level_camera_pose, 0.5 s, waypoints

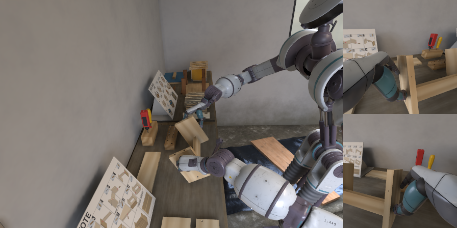R 54 738 1106, -14 83 -54, -99 -10 12, 39, tips 19 16 153, 21 98 154, 8 54 93. L 15 739 781, -2 83 55, 99 11 -12, 39, tips 21 -17 153, 21 -98 155, 9 -54 93. Base. Camera 1704, -5 49 87, 100 9 0
R513684526486583446401490512039t500500500i500500500m500500500 L504685445498583555599511488039t500500500i500500500m500500500 B500500500

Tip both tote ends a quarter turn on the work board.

R513687525459575447410458511036t518504500i504499501 L505687450473574561590542488037t515500500i504502501m500500501
